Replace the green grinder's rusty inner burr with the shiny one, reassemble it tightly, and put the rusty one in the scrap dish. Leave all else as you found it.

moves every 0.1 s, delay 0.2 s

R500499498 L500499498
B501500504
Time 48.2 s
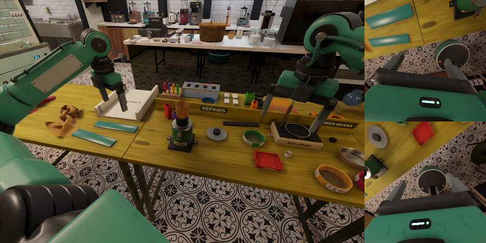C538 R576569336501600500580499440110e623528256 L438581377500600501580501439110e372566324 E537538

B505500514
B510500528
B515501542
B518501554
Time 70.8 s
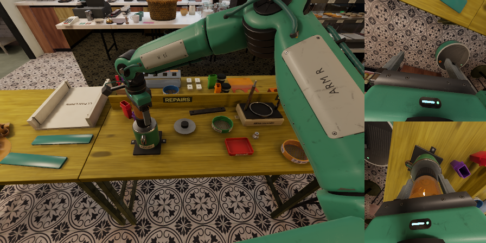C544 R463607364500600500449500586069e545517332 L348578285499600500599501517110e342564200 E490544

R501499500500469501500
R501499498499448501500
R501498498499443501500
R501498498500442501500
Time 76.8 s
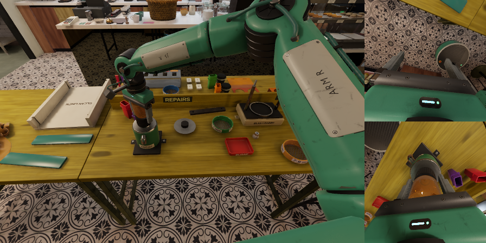C544 R463606365500600500418500557069e547521334 L348578285499600500599500517110e342564200 E490544

R502499498500548499483
R502499499500511500500
R501499499500469501500
R501499498500448501500e506515509
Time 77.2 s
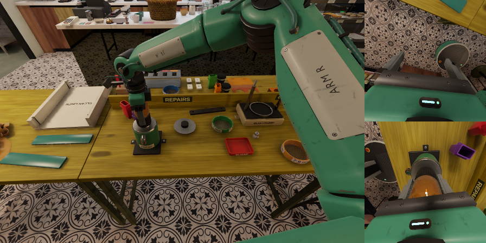C544 R463606365500600501485499599057e543515330 L348578285499600500599501517110e342564200 E490544

R501498498500443501500
R501498499500442501500
R501498499500443502500
R501498499499444502500
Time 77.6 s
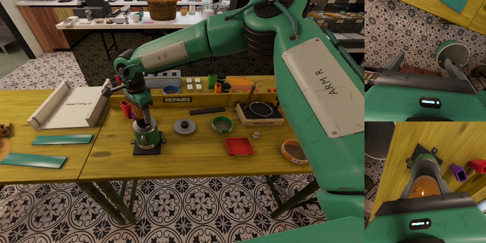C544 R463606364501600501423500563057e546519333 L348578285499600500599501517110e342564200 E490544

R501497499499444502500e505514506
R500497499499444502500
R500496499500444503500
R500495499499444503500
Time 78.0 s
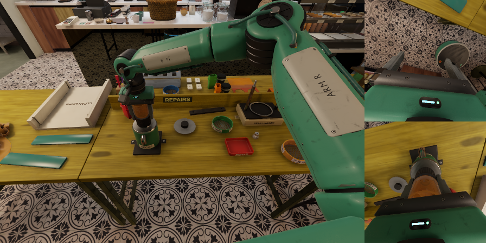C544 R464606364502600500401502485057e549525336 L348578285499600500599501517110e342564200 E490544

R500495499499444503500
R500494499499444503500
R499494499499444503500e503511504
R499493499498444502500e502508502
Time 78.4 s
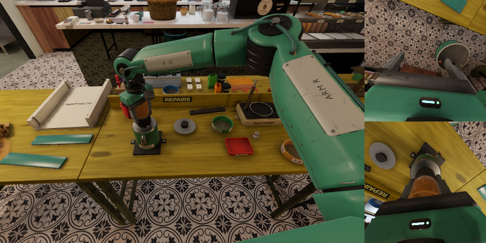C544 R464606364502600501444502417057e551531337 L348578285499600500599501517110e342564200 E490544

R499493499498444502500
R499493499499444502500
R500493499499444502500
R500493499499444501500
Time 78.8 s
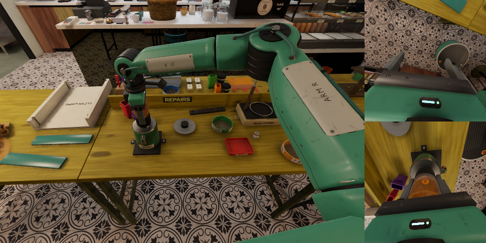C544 R464606364501600501524501403057e552534339 L348578284499600500599501517110e342564200 E490544

R500493499499444501500
R500493499499444501500e498506501
R500493498500444501500
R501497498500444501500
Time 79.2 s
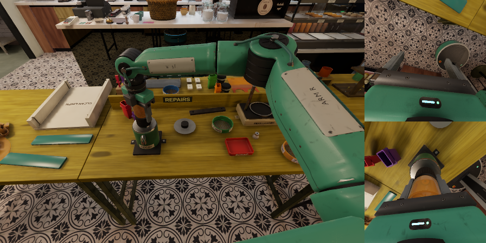C544 R463606364500600500588500452057e554539340 L348578284499600500599501517110e342564200 E490544

R501500500500444500500
R501499501500444500500
R501499499501444501500
R502498498501444501500e500506501
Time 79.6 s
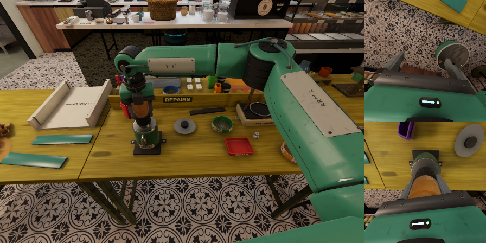C544 R463605365500600500595500533057e554542341 L348578285499600500599501517110e342564200 E490544

R502499498500448500500
R501499499500467500500
hold
hold
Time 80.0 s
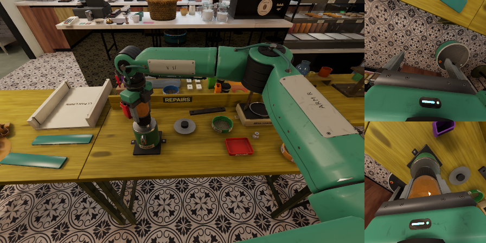C544 R463605364501600500545500589057e554545341 L348578285499600500599501517110e342564200 E490544

R502498499500500500500
hold
R501497500
R501488500
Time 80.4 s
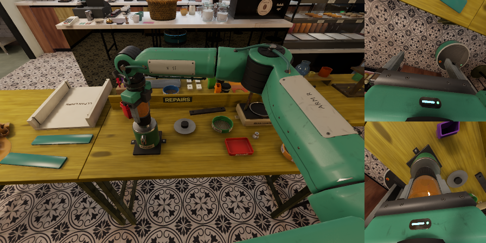C544 R463605364501600500541500591057e554545341 L348578285499600500599501517110e342564200 E490544

R501479499
R501475499
R501477498500499500500
R501485499
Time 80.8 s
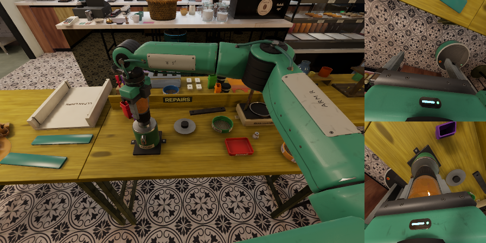C544 R463599364501600500541500591057e554543341 L348578285499600500599501517110e342564200 E490544

hold
hold
hold
hold
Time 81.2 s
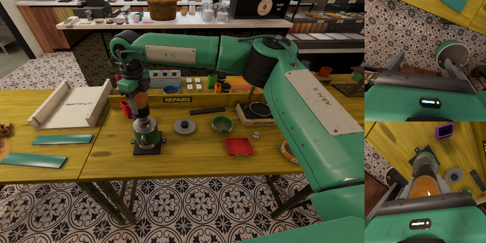C544 R463594364501600500541500591057e554540340 L348578285499600500599501517110e342564200 E490544

hold
R496494494500504501500
R490489488501508501500
R480489479501513500500e480488495
R471492471500517500500
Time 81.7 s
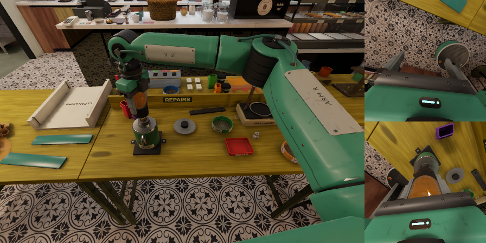C544 R462593363500600500544500590057e554540340 L348578285499600500599501517110e342564200 E490544

R465496466499521500500
R463499464499524500500
R464503465500525500500
R468508467500524500500
